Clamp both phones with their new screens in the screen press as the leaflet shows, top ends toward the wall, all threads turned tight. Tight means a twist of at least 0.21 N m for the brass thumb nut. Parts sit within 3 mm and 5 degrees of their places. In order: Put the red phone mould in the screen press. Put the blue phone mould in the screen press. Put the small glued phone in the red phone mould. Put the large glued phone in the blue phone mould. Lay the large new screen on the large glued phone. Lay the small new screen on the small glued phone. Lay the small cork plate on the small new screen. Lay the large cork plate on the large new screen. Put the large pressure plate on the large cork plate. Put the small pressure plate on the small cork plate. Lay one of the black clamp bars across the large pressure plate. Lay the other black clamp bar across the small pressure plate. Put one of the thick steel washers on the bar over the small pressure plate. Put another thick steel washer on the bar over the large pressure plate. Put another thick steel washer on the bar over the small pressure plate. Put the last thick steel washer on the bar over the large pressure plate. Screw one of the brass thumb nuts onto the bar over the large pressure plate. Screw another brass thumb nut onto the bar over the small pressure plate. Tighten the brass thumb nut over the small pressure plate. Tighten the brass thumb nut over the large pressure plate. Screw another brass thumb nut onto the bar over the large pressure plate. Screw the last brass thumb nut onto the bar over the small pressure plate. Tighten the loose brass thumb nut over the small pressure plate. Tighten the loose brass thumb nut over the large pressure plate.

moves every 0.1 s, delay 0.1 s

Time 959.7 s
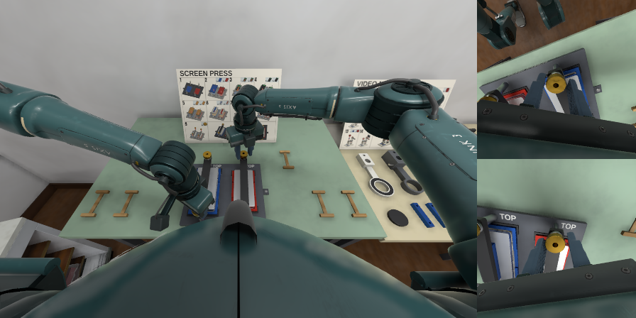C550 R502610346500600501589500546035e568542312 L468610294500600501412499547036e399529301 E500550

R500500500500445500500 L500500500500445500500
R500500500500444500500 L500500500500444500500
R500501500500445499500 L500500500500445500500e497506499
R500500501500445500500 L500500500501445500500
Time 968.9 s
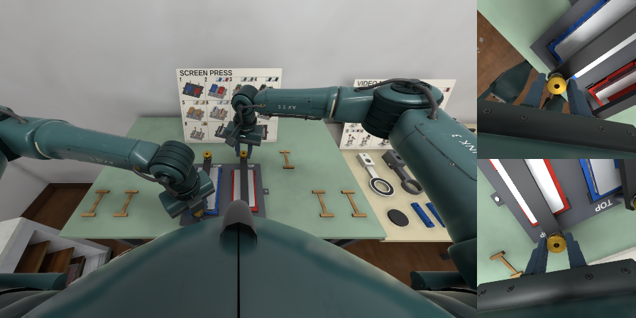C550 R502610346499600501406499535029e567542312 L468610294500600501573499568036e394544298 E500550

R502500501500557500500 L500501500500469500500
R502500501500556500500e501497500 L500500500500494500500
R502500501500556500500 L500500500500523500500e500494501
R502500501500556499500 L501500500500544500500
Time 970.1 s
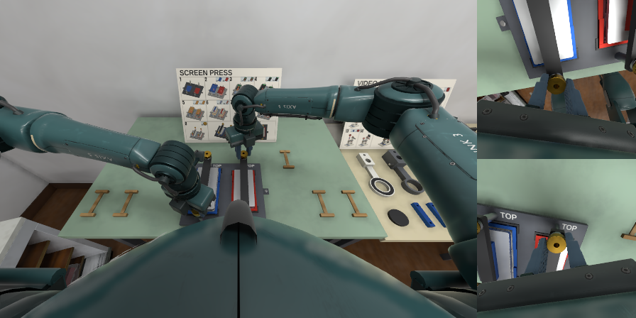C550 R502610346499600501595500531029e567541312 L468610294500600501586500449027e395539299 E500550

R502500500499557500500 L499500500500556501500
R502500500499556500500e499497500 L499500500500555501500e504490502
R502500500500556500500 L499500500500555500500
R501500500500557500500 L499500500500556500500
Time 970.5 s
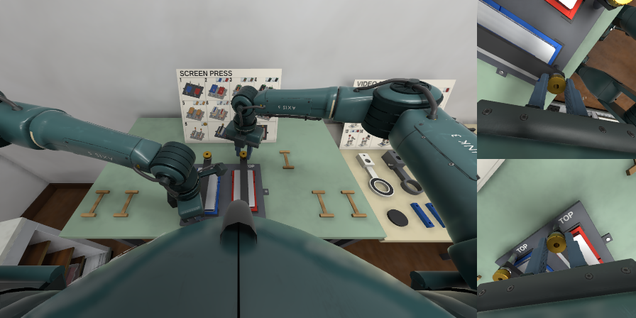C550 R502611346499600501587501451029e567542312 L469611294500600501520501402027e396537300 E500550

R501500500500556500500 L499500500500555501500
R501500500500556500500 L499500500500555501500
R501500500500556500500 L499500501500556500500e501492500
R501500500500552500510e501498500 L499500501500556500500
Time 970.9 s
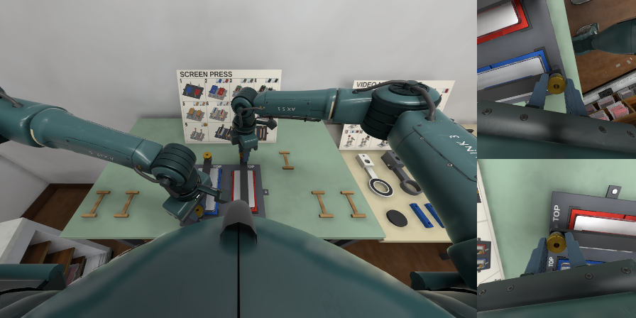C550 R502611346500600501523501403029e567542312 L468611293500600501442501419027e397535300 E500550

R501500500500532500507 L499500501500555500500
R500500500500506500500 L499500501500555500500e503492501
R500501500500477500500 L499500501500556500500
R500500501500456500500 L500500501500555500500
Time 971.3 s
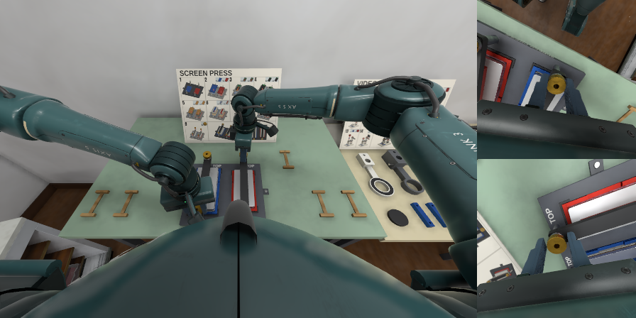C550 R502611346500600501491501400036e567541312 L468611293500600501401500488027e398531301 E500550

R500500500500447500500 L500500501500555500500e503493501
R499500500500445500500 L500500501500555500500
R500500500500444500500 L500500501500555500500
R500500500500449500500 L500500501500551500500e503493500
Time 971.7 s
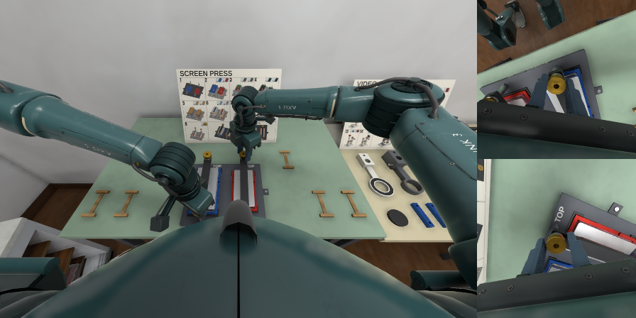C550 R502611346500600501564501423036e567541312 L468611293500600501423499564027e399528301 E500550

R500500500500468500500 L500500501500533500500
R500500500500488500500
L500500501500502500500
hold
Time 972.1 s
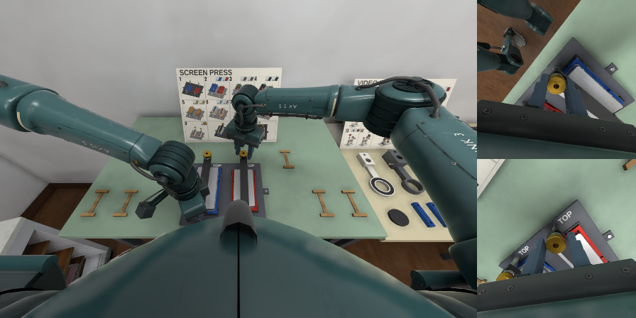C550 R502610346500600501589501454036e568541312 L468610293500600501454499589027e400525301 E500550

hold
R500501500500478500500 L500500501500511500500
R500501500500454500500 L500500501500523500500
R500500500500446500500 L500500501500528500500
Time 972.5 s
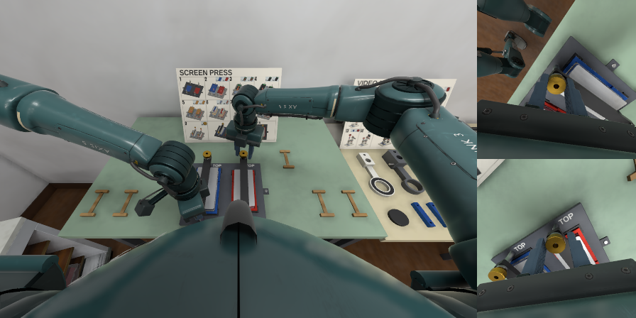C550 R502610346499600501599501485036e568541312 L468610294500600501469499595027e400525301 E500550

R500500500500445499500 L501500501500526500510
R500500500500445499500 L501500501500515500509
R500500500500444500500 L500500500500500500500
R500500501500445500500e500497500 L499500499500476500500e499500500
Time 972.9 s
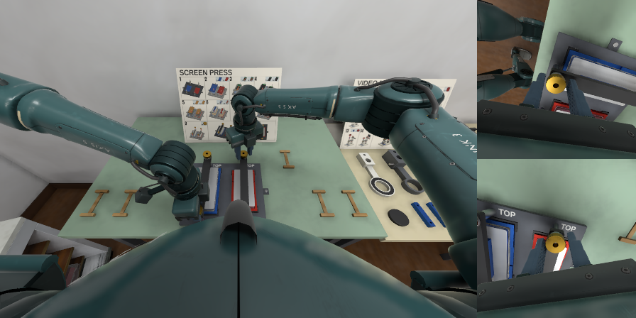C550 R502610346500600501578500562036e567541312 L468610294500600501491499600036e400525301 E500550

R500500500500444500500 L500500499500455500500
R500500500500445500500 L500500500500447500500
R500500500500445500500 L500501500500445500500e498506500
R500500500500445500500 L500500500500445500500
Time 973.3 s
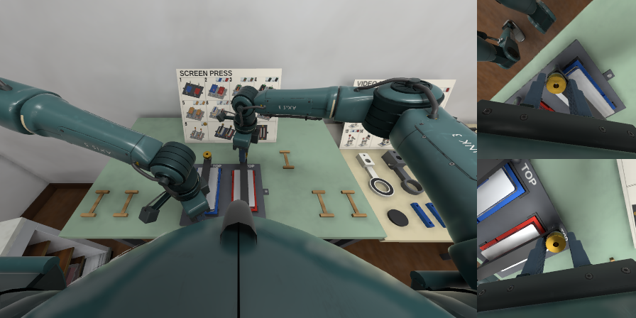C550 R502611346500600501517499598036e567541312 L468611294500600501434499575036e400527301 E500550

R500500500500445500500 L500500500500445500500
R500500500500444500500 L500500500500444500500
R500500500500445500500 L500500500500445500500e497505499
R500500500500445500500 L500500500500445500500
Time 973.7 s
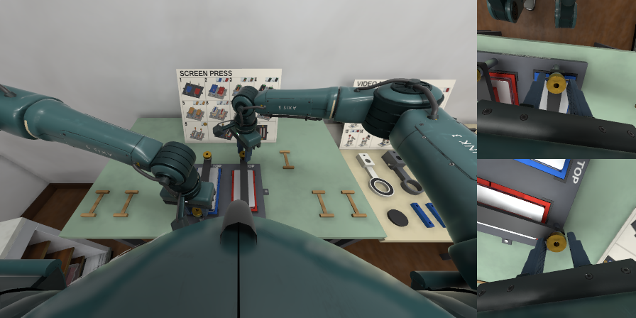C550 R502611346500600501439499580036e567542312 L468611294500600501400499503036e398530301 E500550

R500500500500445500500 L500500500501445500500
R500499500500444499500 L500500500501444500500e496507499
R500500500500445499500 L500500500500445500500
R500500500500445500500 L500500500500445500500e497506499
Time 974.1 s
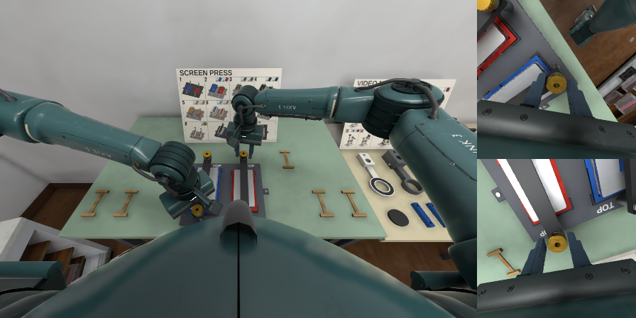C550 R502610346500600501400500500036e567542312 L468610294500600501438500422036e397533300 E500550

R500500500500444500500 L500500500500444500500
R500500500500445500500 L500500500500445500500
R500500500500449500484 L500500500500445500500e497506499
R500500500500469500500 L500500500501445500500
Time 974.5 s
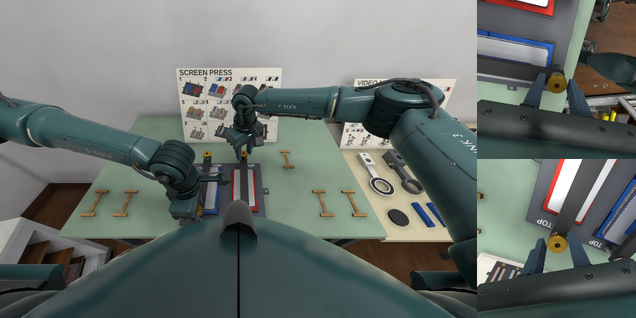C550 R502610346500600501425500434035e568542312 L468610294500600500505500400036e396535300 E500550

R500500500500494500500 L500500500501445500500e499506499
R501500501500523500500 L500501499500445500500
R501500501500545500500 L501500500500445500500e499505500
R501500501500554500500e498497501 L500500500500445500500
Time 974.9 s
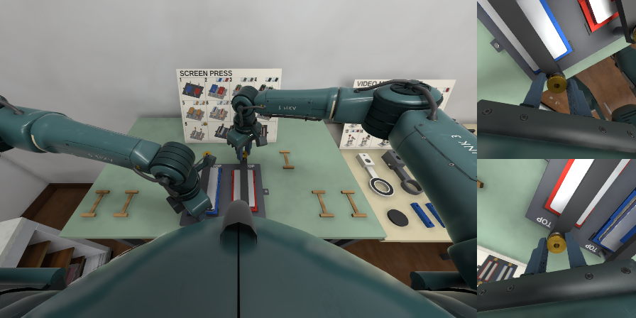C550 R502611346499600501421500438029e568542312 L468611294500600501577501436036e395539299 E500550

R501500501500556500500 L500500500500445500500
R501500501500556500500 L500500500500445500500
R501500501500556500500 L501500500500444500500
R502500501500556500500 L500500500500445500500
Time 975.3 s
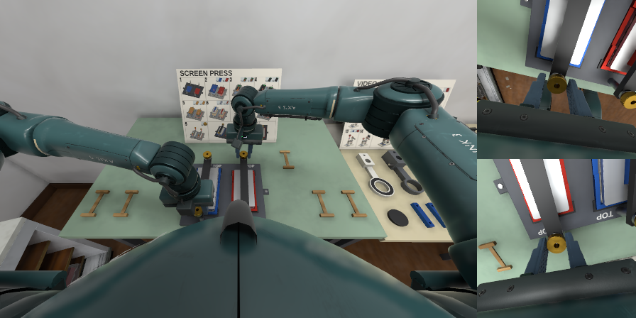C550 R502611346500600501401499515029e567541312 L468611294500600501599500513036e395541299 E500550

R502500501500556500500 L500500500500445500500e499507498
R502500501500556500500 L500500500500445500500
R502500501500556500500 L501501500500449500484e500506499
R502500501500557500500 L500501500500469501500
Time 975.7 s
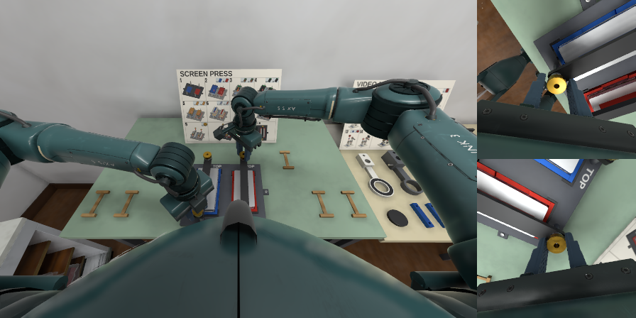C550 R502611346500600501444499583029e567542312 L468611294500600501559499581036e394546298 E500550

R502500501500556500500 L500500500500494501500
R502500501500556500500 L500499500500523500500
R502500501500556500500 L500499500500545500500
R502500500500556500500 L500500500500554500500e502491502
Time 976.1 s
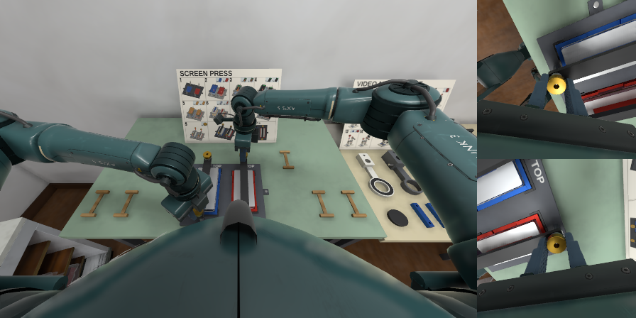C550 R501611346500600501522499597029e567542312 L468611294500600501563499577027e394546298 E500550

R502500500500557500500 L500500500500555500500
R502500500500557500500e501497500 L500500500500555500492
R502500500500556500500 L500499500500556500500
R502500500500556500500 L500499500500556500500e503489502
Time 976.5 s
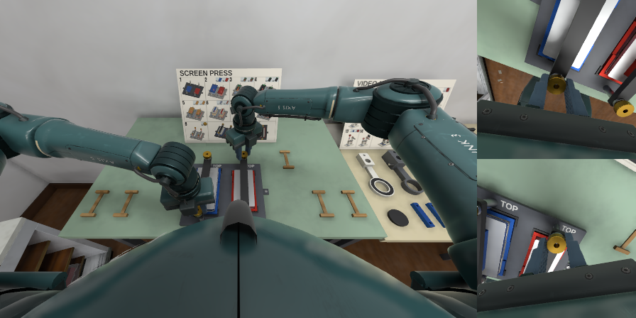C550 R502610346500600501587500549029e567541312 L468611294500600501600500506027e395542299 E500550

R502500500500556500500 L500499500500555500500
R502500500500556500500 L500499500500555500500
R502500500500556500500 L499499500500555500500
R501500500500556501500 L499499500500555500500e502492501
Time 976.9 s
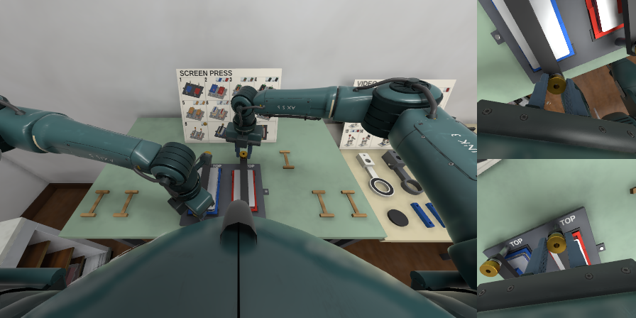C550 R502611346500600501595500470029e567541312 L468611294500600501573501431027e395539300 E500550

R501500500500553501500 L499499500500552500500
R501500500500533500500 L499499500500532500500
R501500500500513500500 L499499500500512500500
hold
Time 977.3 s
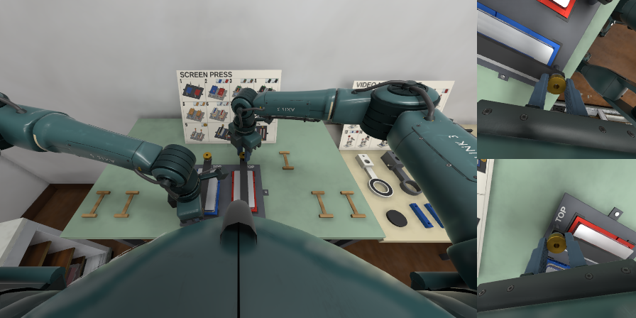C550 R502612346500600501562501422029e567542312 L468612294500600501521501402027e396538300 E500550

hold
R501500500500523500500 L499499500500522501500
R501500500500545500500 L499499500500545501500
R501500500500554500500 L499499500500553500500
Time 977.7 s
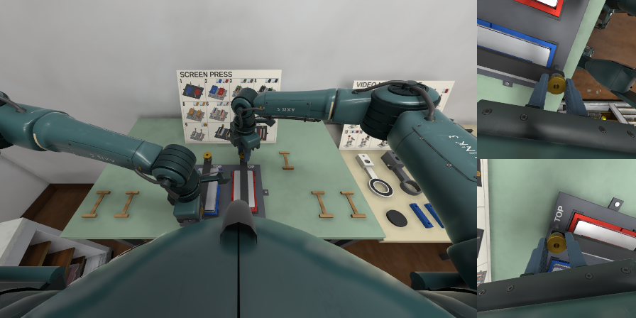C550 R502612346500600501542501409029e567542312 L468612294500600501498501400027e396537300 E500550

R501500500500551500510 L499499500500554500500e503489501
R501500500500531500507 L499499501500555500500
R500500500500506500500 L499499501500555500500
R499500500500477500500 L499499501500555500500
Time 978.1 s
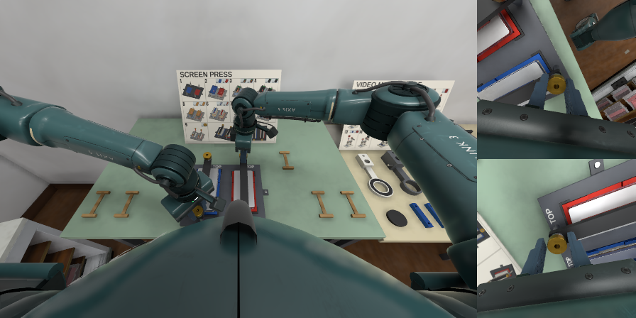C550 R502612346500600501486501401036e567543312 L468612294500600501426501433027e397534301 E500550

R499500500500456500500 L499499501500554500500e505491501
R500500500500447500500 L499499501500554500500
R500500500500445500500 L499499501500555500500
R500501500500445500500 L500499501500555500500
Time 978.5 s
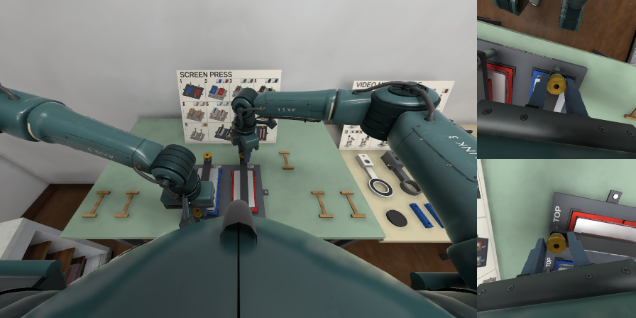C550 R502612346500600501548501412036e567543312 L468612293500600501400500507027e398531301 E500550

R500500500500445500500 L500499501500555500500e503491501
R500500500500444500500 L500499501500555500500
R500500500500444500500 L500499501500555500500
R500500500500445500500 L500499501500555500500e504491501
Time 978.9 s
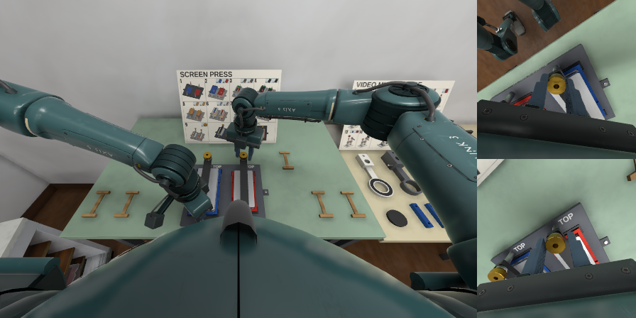C550 R502612346500600501599500486036e567543312 L468612294500600501446499584027e400527302 E500550

R500500500500445500500 L500499501500551500510
R500500500500445500500 L500499501500530500509
R500500500500445500500 L500499501500505500500
R500500500500445500500 L500499501500477500500
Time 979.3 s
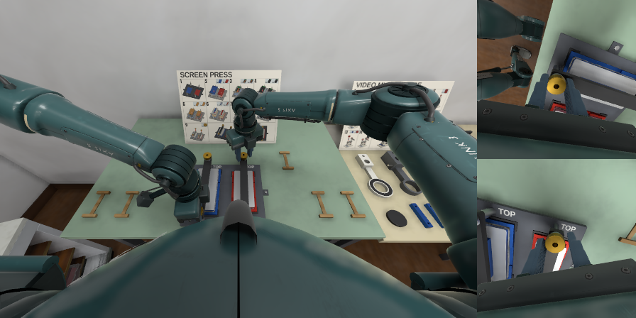C550 R502612346500600501584500555036e567543312 L468613294500600501489499599027e401526302 E500550

R500500500500445500500 L500499501500456500500e498504499
R500500500500445500500 L500500500500446500500
R500500500500445500500 L500500499500444500500
R500500500500444500500 L500500499500444500500
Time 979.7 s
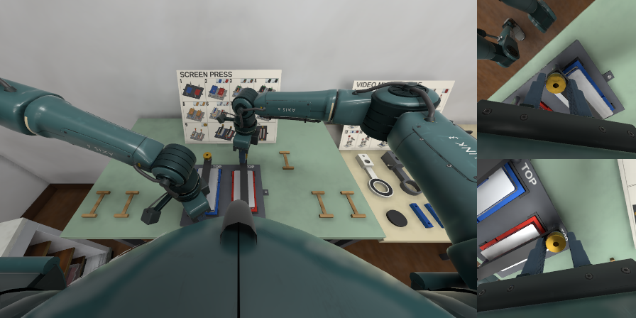C550 R502612346500600501517500598036e567543312 L468612294500600501432499574036e400527301 E500550

R500500501500444500500 L500500500500444500500e497507499
R500500501500445500500e500496500 L500500500500445500500
R500500500500445500500 L500500500500445500500
R499500500500445500500 L500500500500445500500
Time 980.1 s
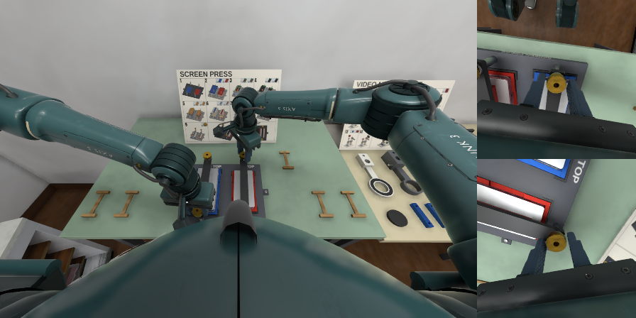C550 R502612346500600501439499579036e567542312 L468612294500600501400500500036e398530301 E500550

R499500499500445500500 L500500500500445500500e497507499
R500500500500445500500 L500501500500445500500
R501500500500444500500 L500500500501445500500
R500500500500445500500 L500500500500445500500e499505499
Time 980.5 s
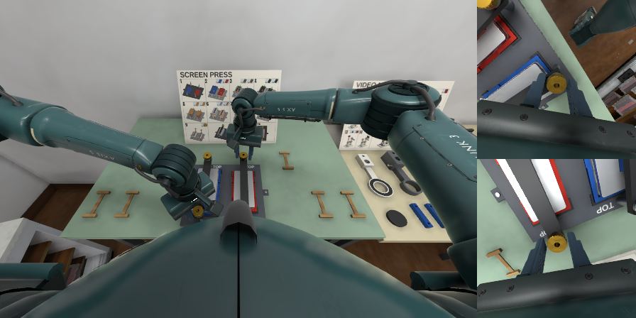C550 R502612346500600501400500510036e567542312 L468612294500600501432500427036e397534301 E500550

R500500500500444500500 L500500500500444500500
R500500500500444500500 L500500500500444500500
R500500500500449500484 L500500499500445500500
R500500500500470500500 L500500500500445500500
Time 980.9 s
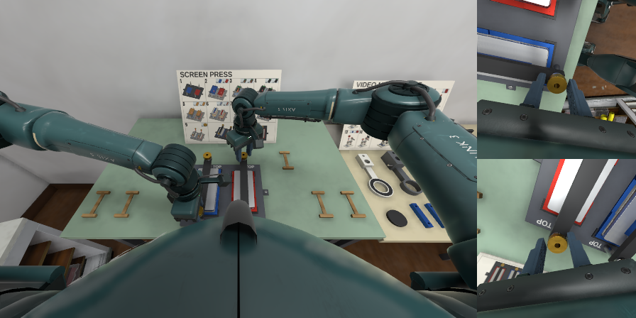C550 R502612346499600500425500434034e567542312 L468612294500600501507501400036e396537300 E500550

R501500501500494499500 L500500500501445500500e499506499
R501500501500523499500 L500500500501445500500
R501500501501545500500 L500500500500445500500
R501500501501554500500 L500500500500445500500e499506499
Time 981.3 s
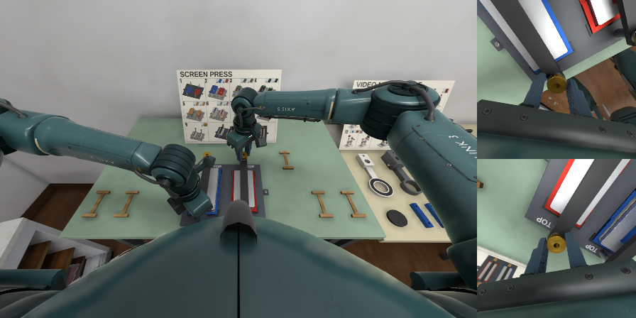C550 R502612346500600500422500438029e567543312 L468612294500600501578501437036e395540299 E500550

R501500501500556500500 L501500500500444500500
R501500501500556500500 L500500500500445500500
R501500501500557500500 L500501500500449500484
R502500501500557500500e501497500 L500500500500469500500
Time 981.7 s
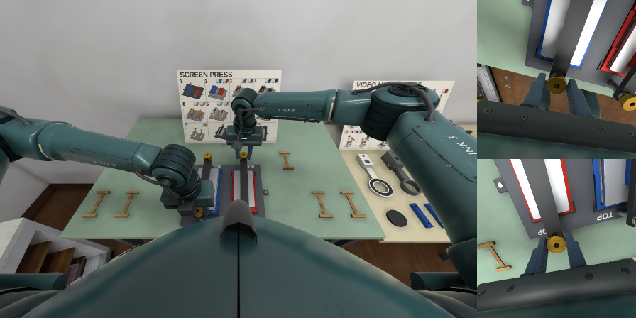C550 R502612346500600501401499514029e567543312 L468612294500600501599500514036e394544299 E500550

R502500501500557500500 L500500500500494500500
R502500501500556500500 L500500500500523500500e502492502
R502500501500557500500 L500500500500545500500
R502500501500557500500 L500500500500554500492
